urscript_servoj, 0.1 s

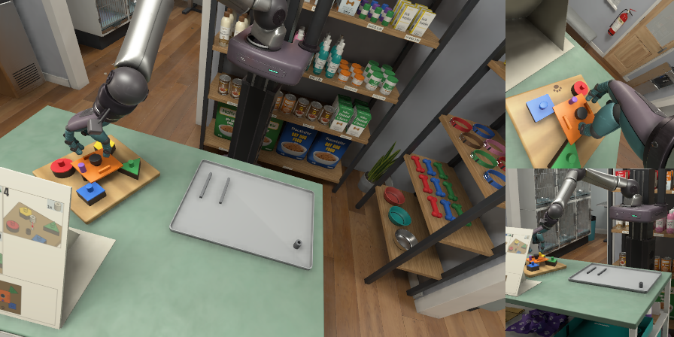R joints 36 73 47 70 84 -65 -71, 668 -215 103, 0 0 -100, 30 -95 0, 50, tips 15 15 124, 23 78 125, 6 83 125, -10 41 66, -22 40 59. Torso joints 830. Base. Camera 997 253 633, -69 -11 -72, -36 91 21
servoj([0.6365, 1.2669, 0.8212, 1.2246, 1.4724, -1.1398, -1.2379])
rq_move(121)
set_thumb([0.015, 0.015, 0.124])
set_index([0.023, 0.078, 0.125])
set_middle([0.006, 0.083, 0.125])
set_ring([-0.010, 0.041, 0.066])
set_little([-0.022, 0.040, 0.059])
set_torso([0.830])
set_base([0.000, 0.000, 0.0000])

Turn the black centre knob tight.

rq_move(141)
set_thumb([0.015, 0.017, 0.124])
set_index([0.023, 0.074, 0.125])
set_middle([0.006, 0.078, 0.125])
set_little([-0.021, 0.039, 0.058])
set_base([0.000, 0.000, -0.0001])
